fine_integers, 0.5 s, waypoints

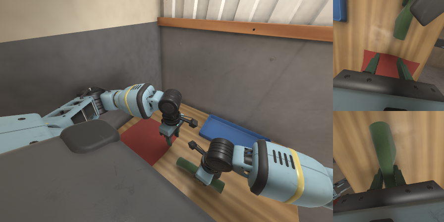R 370 34 47, 1 9 -100, 100 0 1, 28. L 402 196 122, 1 -10 -100, -100 -1 -1, 48. Base. Camera 156 50 567, 58 44 -69, 60 -80 0
36977,3409,4717,-21771,-21756,-1088,2823,40154,19629,12226,21797,-21693,1130,4753,0,0,0

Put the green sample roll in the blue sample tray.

36900,3464,10030,-21787,-21748,-1145,0,40082,19648,12254,21805,-21692,1134,4753,-16,-10,0
